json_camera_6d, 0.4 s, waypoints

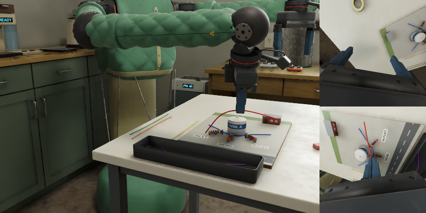R 205 3 795, 4 86 52, -12 52 -85, 0. L 414 -170 977, 1 97 26, -93 10 -35, 110. Camera 1048, -1 -97 -25
{"right": {"position": [0.205, 0.003, 0.795], "rotation": [0.992, 0.025, -0.127, -0.122, 0.517, -0.847], "gripper": 0.000}, "left": {"position": [0.414, -0.170, 0.977], "rotation": [0.369, 0.234, -0.899, -0.929, 0.105, -0.354], "gripper": 0.110}}

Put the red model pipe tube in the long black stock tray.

{"right": {"position": [0.137, -0.036, 0.744], "rotation": [0.935, 0.081, -0.344, -0.350, 0.346, -0.871], "gripper": 0.000}, "left": {"position": [0.414, -0.170, 0.977], "rotation": [0.369, 0.233, -0.900, -0.929, 0.105, -0.354], "gripper": 0.110}}
